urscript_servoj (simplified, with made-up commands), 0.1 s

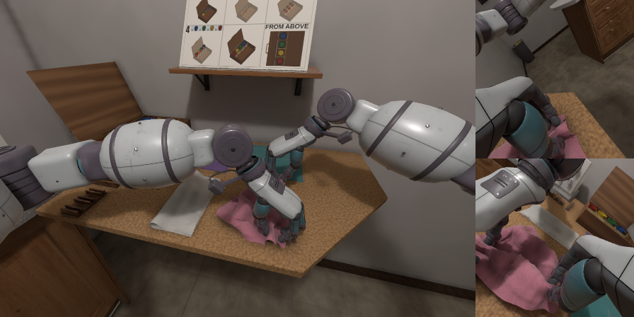R joints 112 38 -71 95 104 -73 -39, 739 -37 964, 1 0 -100, -3 100 0, 0, tips 22 52 151, 30 69 154, 6 66 153. L joints 113 42 -81 119 99 -61 -25, 567 -25 920, 2 0 -100, 15 99 0, 20, tips 22 -37 152, 30 -76 153, 6 -79 154. Torso joints 355. Base. Head 10 32. Camera 248 16 1327, 84 14 -52, 17 -99 0
right: servoj([1.9518, 0.6683, -1.2428, 1.6495, 1.8231, -1.2676, -0.6748])
right: rq_move(255)
right: set_thumb([0.022, 0.052, 0.151])
right: set_index([0.030, 0.069, 0.154])
right: set_middle([0.006, 0.066, 0.153])
left: servoj([1.9722, 0.7322, -1.4098, 2.0790, 1.7259, -1.0697, -0.4426])
left: rq_move(211)
left: set_thumb([0.022, -0.037, 0.152])
left: set_index([0.030, -0.076, 0.153])
left: set_middle([0.006, -0.079, 0.154])
set_torso([0.355])
set_base([0.000, 0.000, 0.0000])
set_head([0.1700, 0.5507])

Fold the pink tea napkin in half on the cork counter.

right: servoj([1.9514, 0.6688, -1.2425, 1.6487, 1.8238, -1.2676, -0.6760])
right: set_thumb([0.023, 0.060, 0.148])
right: set_index([0.029, 0.061, 0.151])
right: set_middle([0.006, 0.065, 0.152])
left: servoj([1.9694, 0.7306, -1.4117, 2.0785, 1.7231, -1.0664, -0.4428])
left: rq_move(218)
left: set_thumb([0.022, -0.040, 0.151])
left: set_index([0.030, -0.077, 0.154])
left: set_middle([0.006, -0.080, 0.154])
set_base([0.000, 0.000, -0.0005])
set_head([0.1676, 0.5502])
